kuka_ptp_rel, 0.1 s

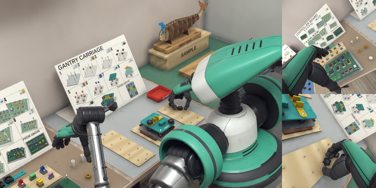R joints 107 80 -116 104 93 -37 -10, 506 -334 863, 0 0 -100, 86 51 0, 32, tips 15 23 124, 23 71 125, 6 70 125, -9 41 66, -21 39 60. L joints -11 73 60 131 85 -99 25, 363 380 1116, 0 0 -100, -100 0 0, 96, tips 15 12 123, 21 -106 124, 4 -106 125, -13 -107 122, -28 -104 102. Torso joints 236. Base. Camera -591 1088 2065, 58 -61 -53, -73 -68 -1

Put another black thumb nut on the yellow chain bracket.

R: GRIP(25.7)
R: SET_thumb({thumb_x -0.2, thumb_y 4.3, thumb_z 0.0})
R: SET_index({index_x 0.0, index_y -4.0, index_z 0.0})
R: SET_middle({middle_x 0.0, middle_y -4.1, middle_z -0.1})
